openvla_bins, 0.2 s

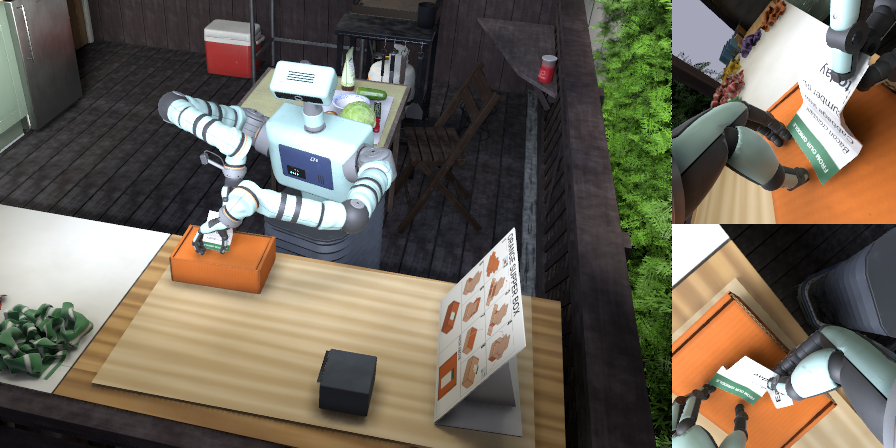R -305 -21 1992, -17 94 -30, 8 32 95, 0, tips 12 33 104, 18 40 105, 3 42 105. L -331 69 1944, -5 83 56, 100 4 2, 38, tips 12 -14 104, 18 -64 106, 3 -66 105. Base. Camera 1263, 4 -83 -56

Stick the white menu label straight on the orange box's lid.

128 128 128 128 128 128 0 128 128 128 128 128 128 128 128 128 129 124 126 128 130 129 119 129 128 128 128 129 127 128 129 128 128 128 128
